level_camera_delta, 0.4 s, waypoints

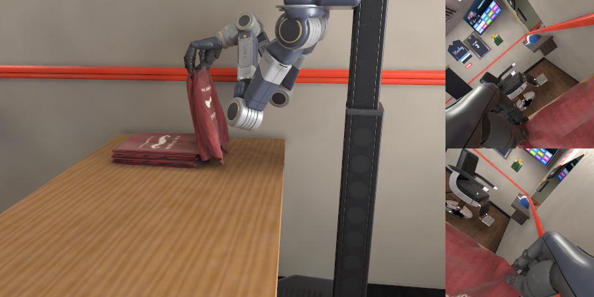R -70 165 1744, -40 91 6, -90 -41 14, 0, tips 21 36 125, 22 53 126, 2 48 126, -13 47 122, -27 49 109. L -102 165 1546, -40 91 6, 90 41 -14, 2, tips 12 -35 125, 21 -51 126, 3 -53 127, -13 -49 122, -28 -49 109. Base. Camera 1309, 0 28 96, 100 0 0

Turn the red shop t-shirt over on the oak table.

R500500499500500500499t499537481i497475487m503489493l500501500 L500500499500500500498t509460480i497522489m502514493r501502499l500499500 B515502499
